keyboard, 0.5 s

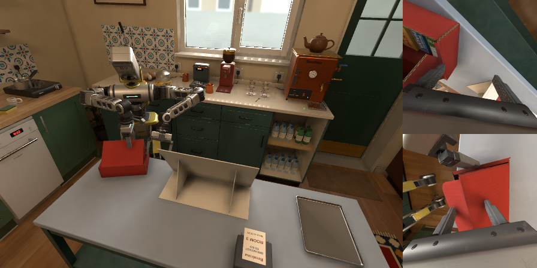R -371 629 882, 0 100 -1, 14 -1 -99, 66. L -225 702 872, -14 81 -56, 96 26 13, 110. Base. Camera 800, 1 54 84, 100 -3 0

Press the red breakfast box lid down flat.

R> d1 f15 s5 k22 l3 x22
